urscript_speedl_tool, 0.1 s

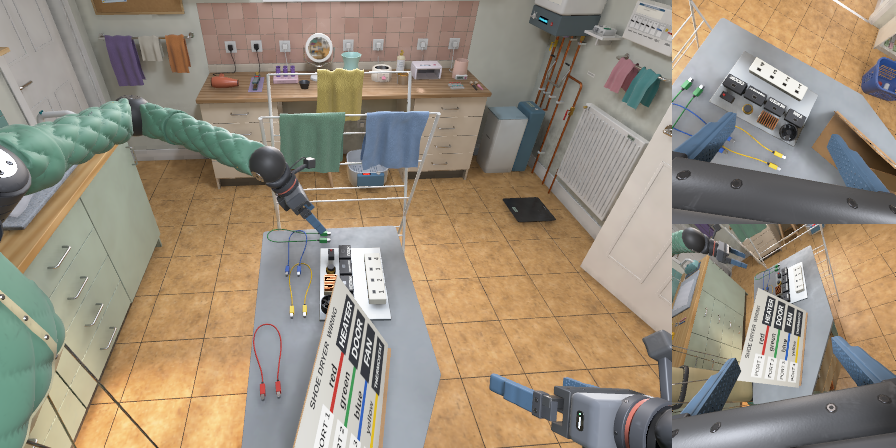R 261 478 260, -31 64 70, 94 31 14, 110. L -54 669 853, 53 85 8, 30 -9 -95, 110. Base. Camera 1837, 0 63 78, 100 -1 0

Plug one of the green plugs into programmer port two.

speedl(in_tool([0.000, 0.000, 0.000, 0.00, 0.00, 0.00]), a=5) # right
rq_move(0) # right
speedl(in_tool([-0.100, -0.179, 0.103, 0.40, -0.11, -0.24]), a=5) # left
rq_move(0) # left
set_base([0.000, 0.000, 0.00])
